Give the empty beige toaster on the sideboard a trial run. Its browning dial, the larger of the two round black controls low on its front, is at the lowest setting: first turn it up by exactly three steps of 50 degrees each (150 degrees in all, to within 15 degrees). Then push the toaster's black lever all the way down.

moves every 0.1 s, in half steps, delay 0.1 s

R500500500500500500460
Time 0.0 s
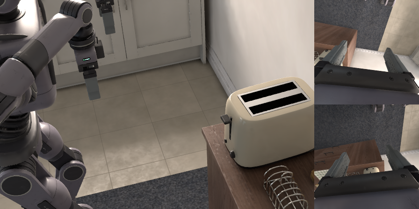C540 R436712514500600500476500597094e395673457 L442705579500600499476501597094e410664643

R508502503501508496460
R523506506506522489460
R534512508508532483500
R538516510510536482460
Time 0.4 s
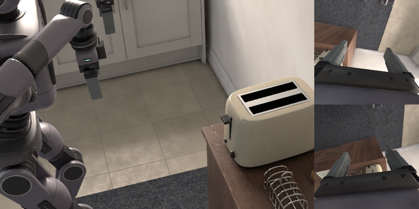C540 R439713515505600502486499599073e395673457 L442705579500600499476501597094e410664643

R541518513513534482480
R545522514516534484500
R547528513518532484500
R549532513520532486500
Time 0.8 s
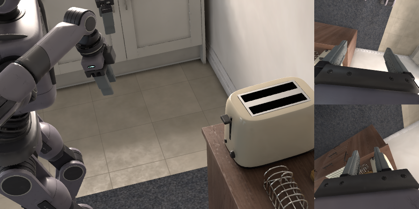C540 R449718518520597510513488598038e395675455 L442705579500600499476501597094e410664643

R549534513523530486500
R548540514525528489500
R548544514527526490500
R548546514528526492500e513542482
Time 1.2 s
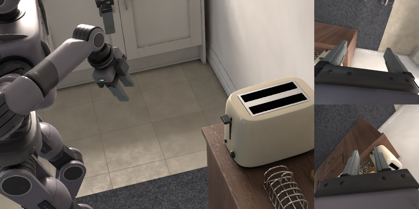C540 R460726521532592521532468589038e398682452 L442705579500600499476501597094e410664643

R545548514531524492500e511552480
R544550513533522493500e510562479
R542554511535520496500
R542556511534520497500
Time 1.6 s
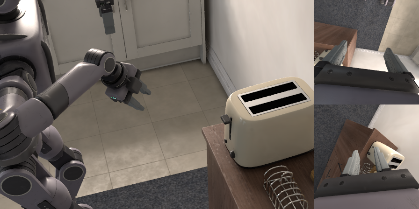C540 R468736524539585535543450575038e400691449 L442705579500600499476501597094e410664643

R540554511535518499500
R535554510534516500500
R535554507535516501500
R534556506535516504500
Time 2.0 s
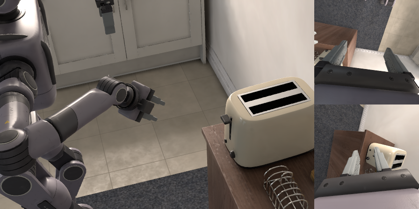C540 R476747526545574550551432554038e401701447 L442705579500600499476501597094e410664643

R534554506537516506500
R531552506537514506500
R530550504537514506500
R530548504535516507500
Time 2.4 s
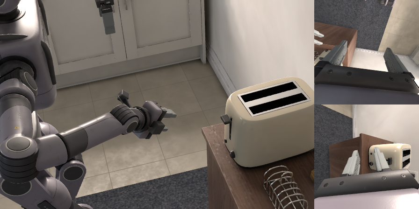C540 R483758527549560563558424527038e403707447 L442705579500600499476501597094e410664643

R528546503534516508500
R528542503534516511500
R530540501533520510500
R530538499531524511500
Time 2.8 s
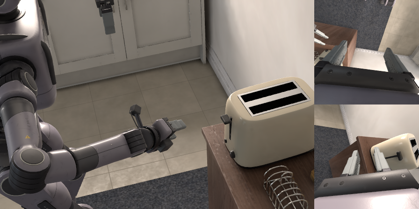C540 R490768527554546571565424500038e406716447 L442705579500600499476501597094e410664643

R530538496525528511500
R530536496523530511500
R531534494517534508500
R533532493511538506500
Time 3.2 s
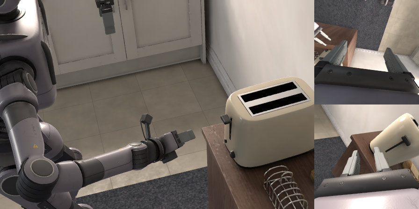C540 R496776527565539566568432472038e408726449 L442705579500600499476501597094e410664643

R534526492506538503500
R533526490500538503500e525516514
R533526487494540500500e523530517
R530524487492540497500
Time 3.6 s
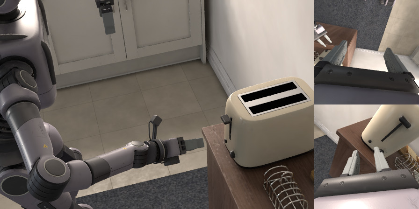C540 R503782524580538546559435452038e413729452 L442705579500600499476501597094e410664643

R531520486490540496500
R531516486490538493500
R531512486487538490500
R528508486486536489500
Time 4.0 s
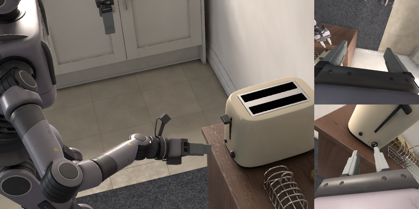C540 R510786521591537519541429443038e419738457 L442705579500600499476501597094e410665643

R521504490489526492500
R508500494
R503498497499504499500
hold
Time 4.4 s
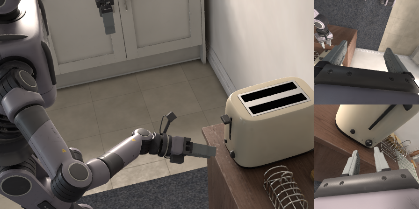C540 R513787519594534503529424442038e423744463 L442705579500600499476501597094e410665643

hold
R504502499503500500500
R530506499513506501500
R554512497524512501500
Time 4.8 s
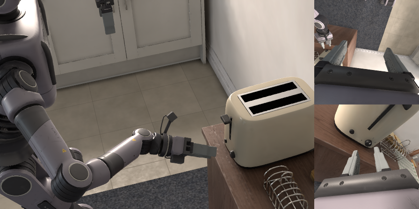C540 R514787519594534502528425441038e423745463 L442705579500600499476501597094e410665643

R559514500531514500500
R547516499528512500500
R531510500517508500500
R520506500
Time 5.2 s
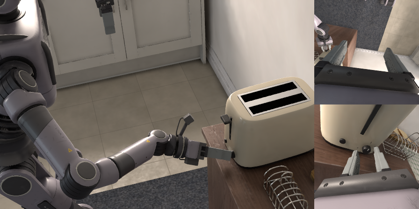C540 R526790519594534500522438424038e427750469 L442705579500600499476501597094e410665643

R510502501503500500500
hold
hold
R499500499500500500476
hold
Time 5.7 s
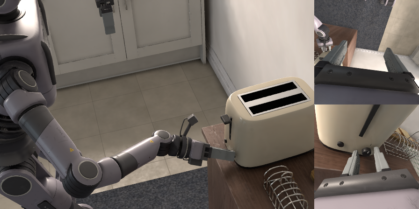C540 R527791519594534500522439423038e427750470 L442705579500600499476501597094e410665643

R500500500
hold
hold
hold
hold
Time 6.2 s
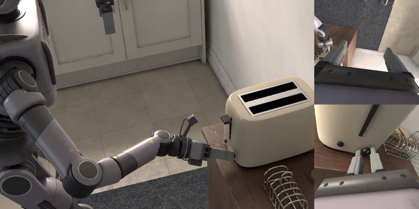C540 R527791519594534500522439423022e427750470 L442705579500600499476501597094e410665643

hold
R500502500516500504500
R501502501530500510500
R500502503537500511500
R500502503538500510500
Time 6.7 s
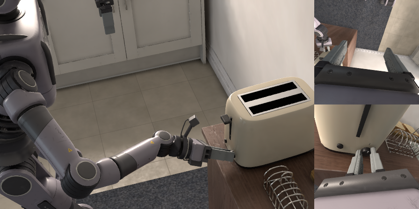C540 R527791519593537505524451416022e427750469 L442705579500600499476501597094e410665643

R500502503540500511500
R500502503538500513500
R500500503537500511500
R500500503537500511500
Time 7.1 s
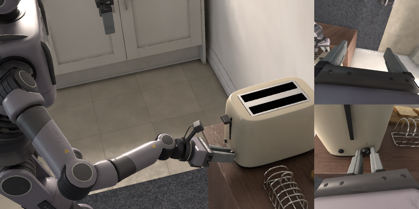C540 R527791519590542516527479406022e425748467 L442705579500600499476501597094e410665643

R500500503538500510500
R499500501538500510500
R499500501537500511500
R499500501537498511500
